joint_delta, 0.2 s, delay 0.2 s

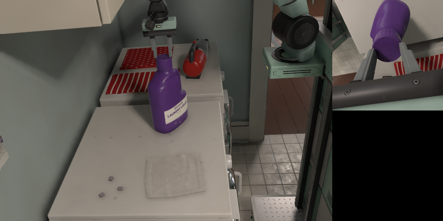R joints -15 19 -9 105 4 57 95, 679 -53 301, 0 0 -100, 100 0 0, 42. Torso joints 762. Camera 537 1029 779, 12 -83 -55, -99 -7 -11

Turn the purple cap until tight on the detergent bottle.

R501507500508502484498500
